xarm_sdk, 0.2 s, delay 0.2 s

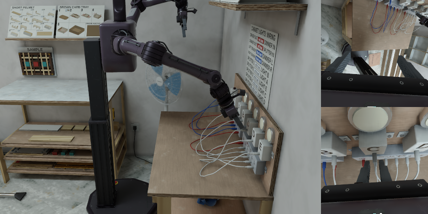R 644 -455 1049, 55 -5 -84, -9 -100 0, 21. L 461 260 1407, 6 -49 -87, -7 -87 49, 110. Base. Camera 204 -1640 1622, 4 93 -37, 100 -5 -1
right.set_servo_cartesian([644.2, -455.0, 1048.8, -179.9, -33.3, -5.4])
right.set_gripper_position(159)
left.set_servo_cartesian([461.3, 259.6, 1407.2, 150.6, -5.2, -1.9])
left.set_gripper_position(850)
base.move(0.0, 0.0, 0.0)

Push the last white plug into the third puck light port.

right.set_servo_cartesian([583.3, -448.5, 1115.5, -179.9, -33.2, -5.4])
left.set_servo_cartesian([459.5, 259.7, 1407.9, 150.5, -5.3, -1.9])
base.move(0.1, 0.0, 0.0)
